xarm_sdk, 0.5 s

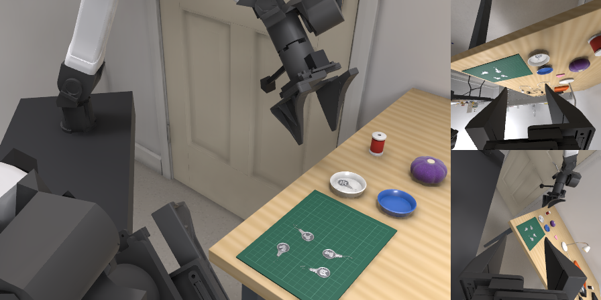R 211 -195 221, 41 77 -49, 81 -6 58, 75. L 490 129 109, 31 -64 -70, 91 42 2, 75. Camera 236 -559 557, 11 82 -56, 99 -14 0
right.set_servo_cartesian([210.8, -195.3, 220.8, 129.9, -40.5, 123.3])
right.set_gripper_position(850)
left.set_servo_cartesian([490.1, 128.8, 109.0, 178.5, 45.7, 113.8])
left.set_gripper_position(845)

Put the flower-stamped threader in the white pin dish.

finish()
